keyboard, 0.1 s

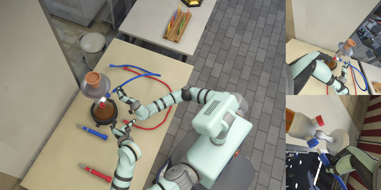R -129 1227 677, -41 -12 90, -57 -74 -36, 8, tips 14 26 106, 17 48 107, 3 46 107. L -79 1023 398, 33 40 86, 89 -43 -15, 81, tips 13 10 103, 18 -89 104, 3 -89 105. Base. Camera 2260, 0 89 46, 100 0 0

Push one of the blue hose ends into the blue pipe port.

R> x8
